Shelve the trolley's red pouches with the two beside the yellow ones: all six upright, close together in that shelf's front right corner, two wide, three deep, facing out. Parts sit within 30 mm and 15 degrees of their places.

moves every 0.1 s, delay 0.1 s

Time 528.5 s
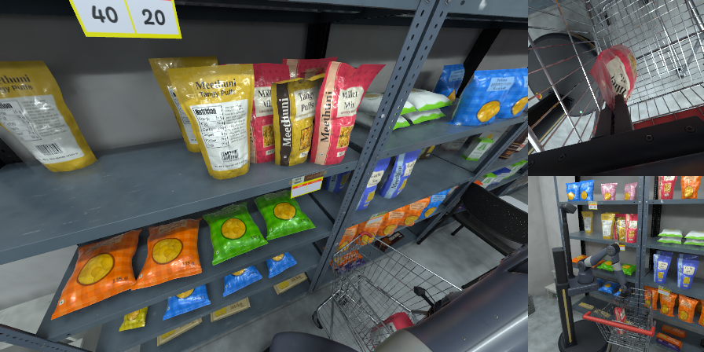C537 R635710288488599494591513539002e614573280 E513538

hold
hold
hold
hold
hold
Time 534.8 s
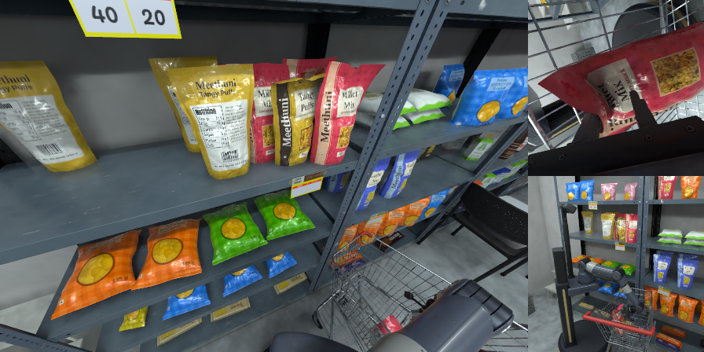C537 R627726287423555467550584521043e625626286 E513538

hold
hold
hold
R499500500
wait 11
R499499500500499500460
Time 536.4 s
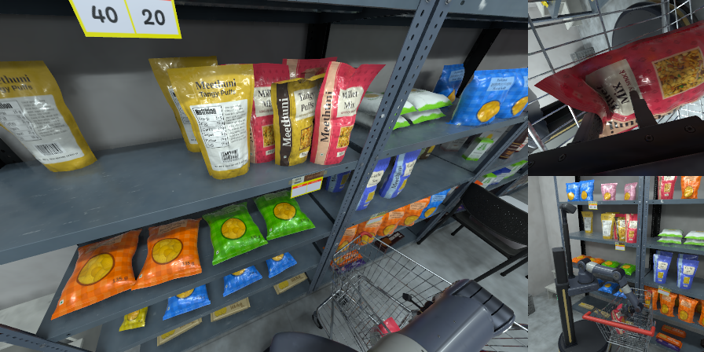C537 R625727286423555467550584521043e625626286 E513538

R497496499501499500460
R495492498501499499460
R495490497500500499467
R495490498500500500500
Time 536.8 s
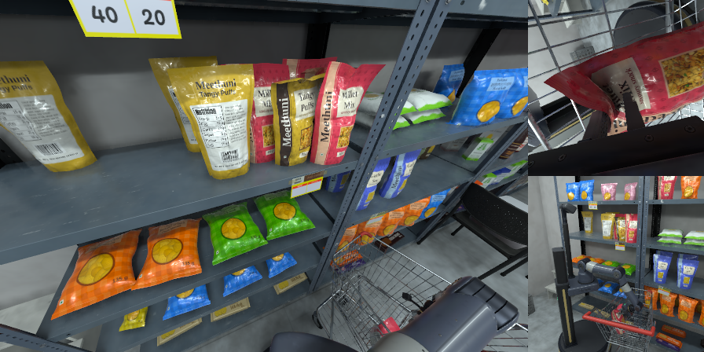C537 R624725286424555466550583523019e625623286 E513538

R496493498
R497495499
hold
hold
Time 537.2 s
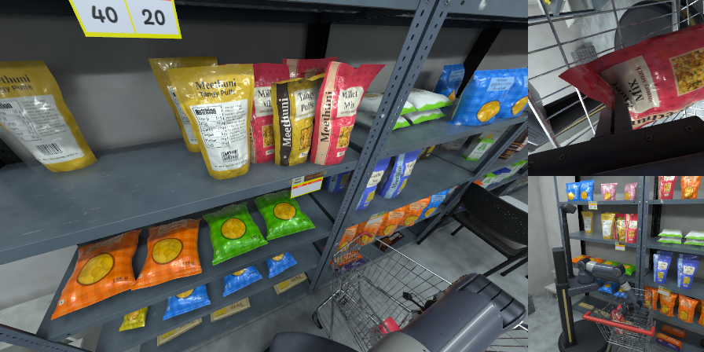C537 R623722285424555466550584523002e625619286 E513538

hold
hold
hold
hold
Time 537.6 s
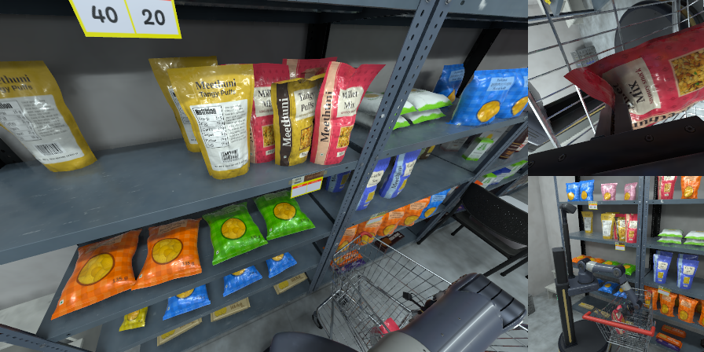C537 R623722285423555466550584523002e625618286 E513538

hold
hold
R508495503
R516490506
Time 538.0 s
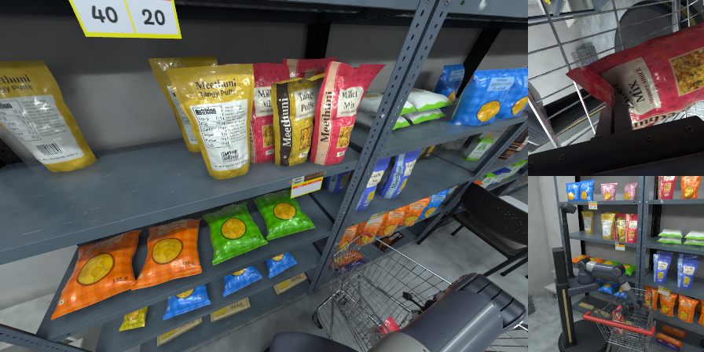C537 R623722285423555466550584522002e625618286 E513538

R519489507
R518489507
R517487506
R516485506
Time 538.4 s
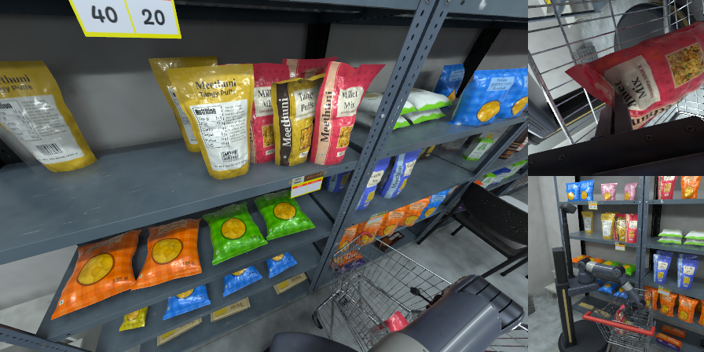C537 R632716289424555466550583523002e626620286 E513538

R514484505499501500500
R512484504
R508484503
R505483503
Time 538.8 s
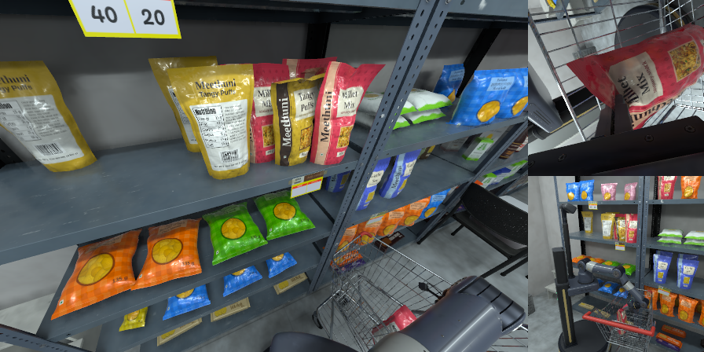C537 R637711291423555467551584522002e626620285 E513538

R503483502
R501484501
R500489500
hold
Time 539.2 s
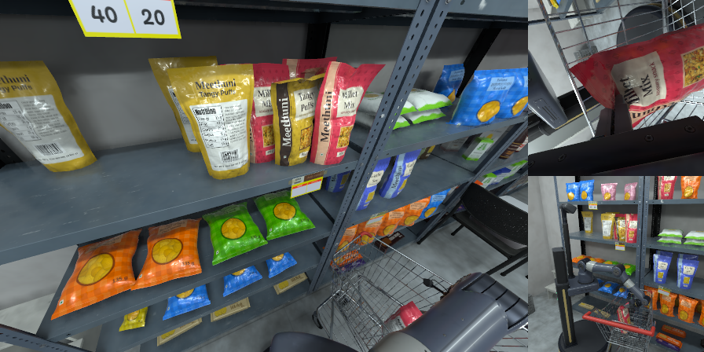C537 R639704291423555467551583522002e626616286 E513538

hold
hold
hold
hold
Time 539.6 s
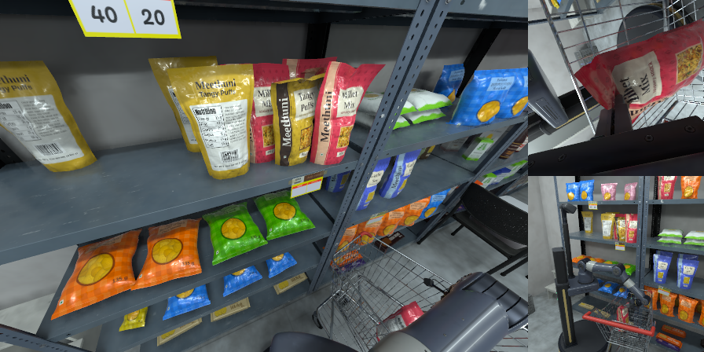C537 R639704291423555467550584522002e626616286 E513538

hold
hold
hold
hold
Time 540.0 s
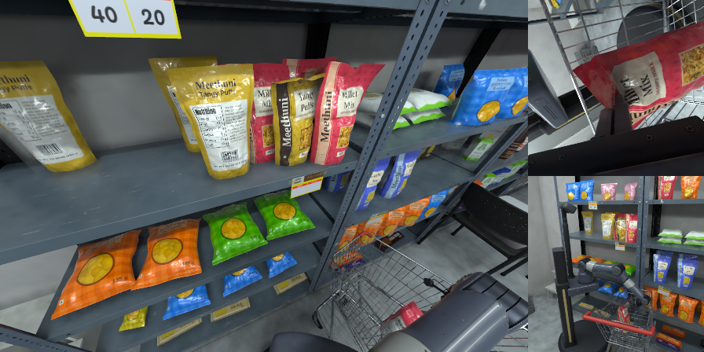C537 R639704291423555467550584522002e626616286 E513538

hold
hold
hold
hold
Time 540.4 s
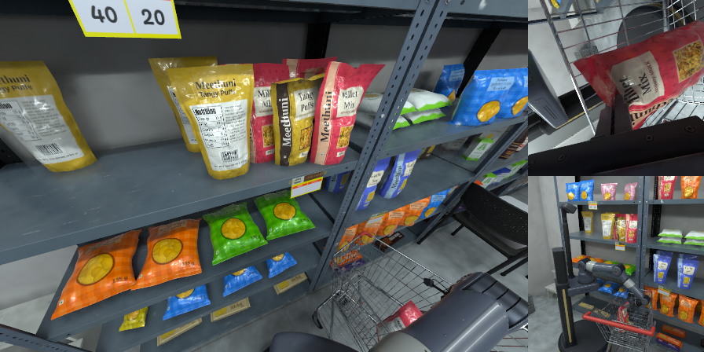C537 R639704291423555467550584522002e626616286 E513538

hold
hold
hold
hold
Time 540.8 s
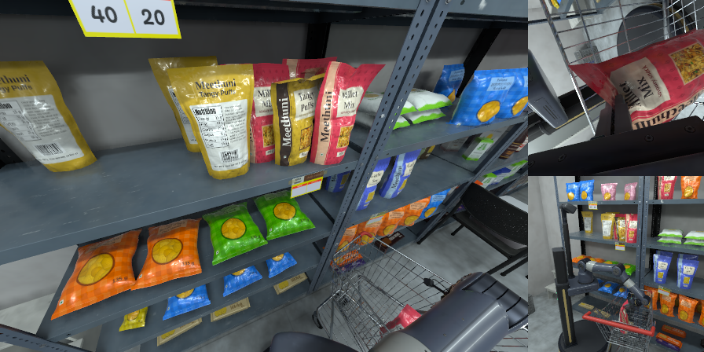C537 R639704291423555467550584522002e626616286 E513538

hold
hold
hold
hold
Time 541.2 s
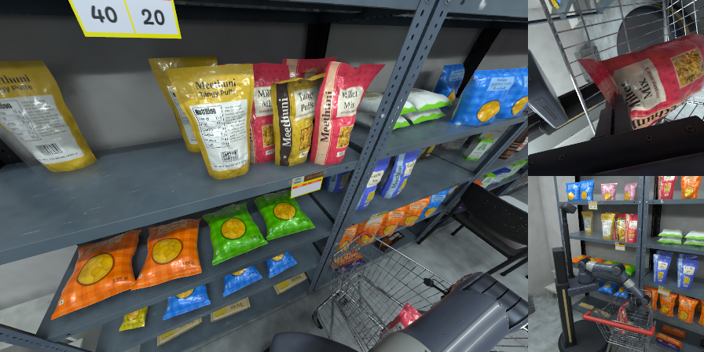C537 R639704291423555467550584522002e626616286 E513538

hold
hold
hold
hold
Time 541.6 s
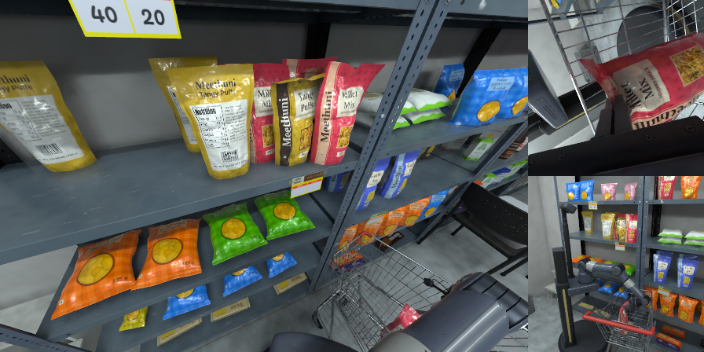C537 R639704291423555467550584522002e626616286 E513538

hold
hold
hold
hold
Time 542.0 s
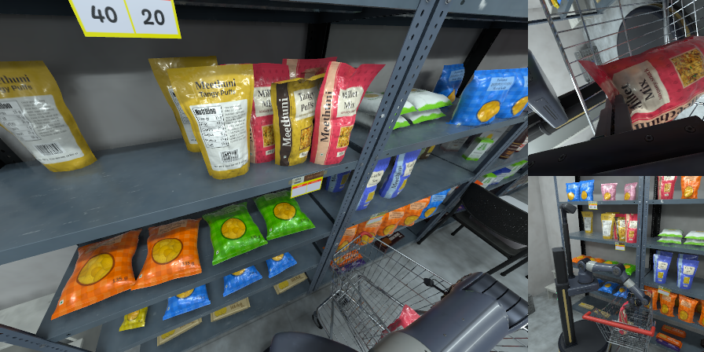C537 R639704291423555467550584522002e626616286 E513538

hold
hold
hold
hold
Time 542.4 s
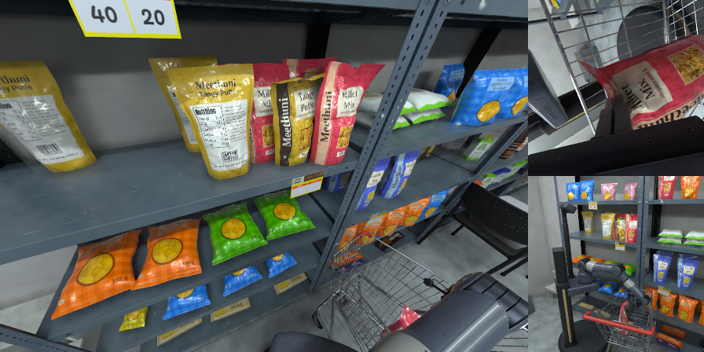C537 R639704291423555467550584522002e626616286 E513538

hold
hold
hold
hold
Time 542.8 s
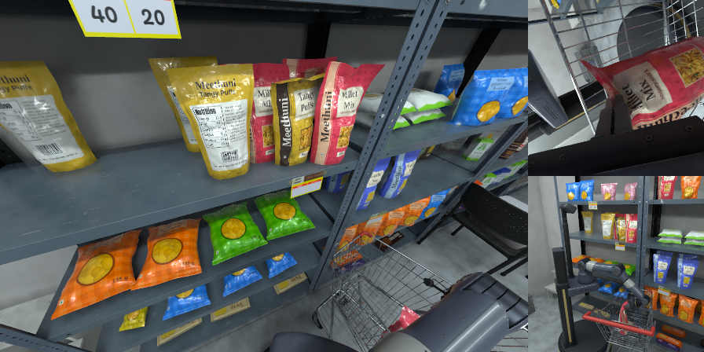C537 R639704291423555467550584522002e626616286 E513538

hold
hold
hold
hold
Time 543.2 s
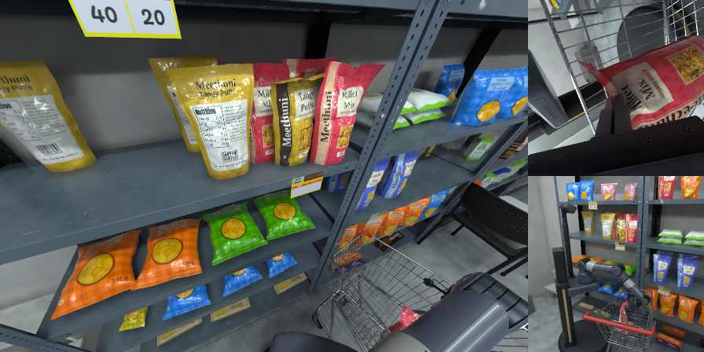C537 R639704291423555467550584522002e626616286 E513538

hold
hold
hold
hold
